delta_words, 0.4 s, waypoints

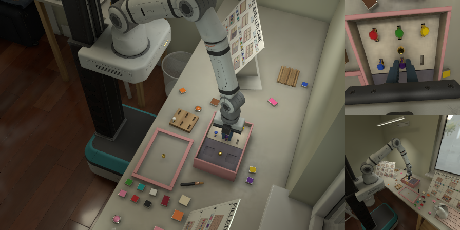R 214 1214 801, 3 100 -1, 92 -3 -38, 14. Base. Camera 1279, 0 80 60, 100 0 0

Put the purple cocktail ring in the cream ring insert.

R right 0 open 15 B500500500
